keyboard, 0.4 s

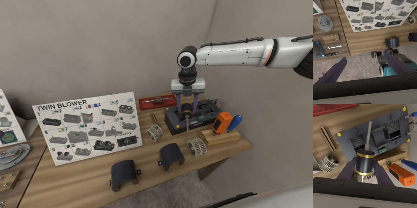R 154 374 374, 18 98 0, 97 -18 -19, 59. L -375 174 88, 0 100 0, 97 0 25, 128. Base. Camera 562, 0 67 74, 100 0 0

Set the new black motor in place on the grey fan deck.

R> d22 r2 w20 i2 e16 j3 x10
